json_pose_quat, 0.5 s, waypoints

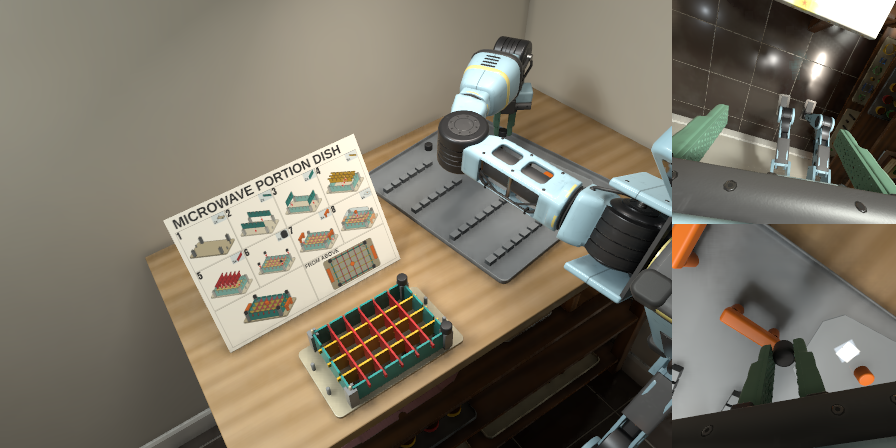R -178 -708 87, 0 0 -100, -72 70 0, 21. L 386 193 248, 0 0 -100, 0 -100 0, 110. Base. Camera 736 -4 905, -35 -62 -70, -80 59 -13
{"right": {"position": [-0.178, -0.708, 0.087], "rotation": [0.002, 0.390, -0.921, 0.001], "gripper": 0.021}, "left": {"position": [0.386, 0.193, 0.248], "rotation": [0.000, 1.000, 0.000, 0.000], "gripper": 0.110}, "base": [0.000, 0.000, 0.000]}

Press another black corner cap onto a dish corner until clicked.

{"right": {"position": [-0.002, -0.660, 0.102], "rotation": [0.001, 0.391, -0.921, -0.002], "gripper": 0.000}, "left": {"position": [0.387, 0.193, 0.247], "rotation": [0.001, 1.000, 0.000, 0.000]}}
